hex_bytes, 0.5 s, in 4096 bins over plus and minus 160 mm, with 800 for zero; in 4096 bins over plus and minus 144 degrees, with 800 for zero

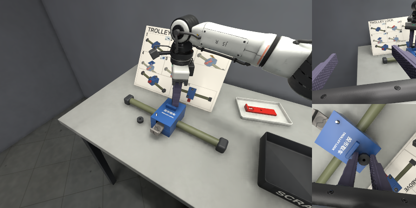R 76 369 415, 0 100 0, 7 0 100, 26. L -430 197 253, 54 7 84, 84 -3 -54, 128. Base. Camera 1253, 0 68 73, 100 0 0

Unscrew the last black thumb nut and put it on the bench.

8028007FC8028014C3D4B800800800800800800000800800800
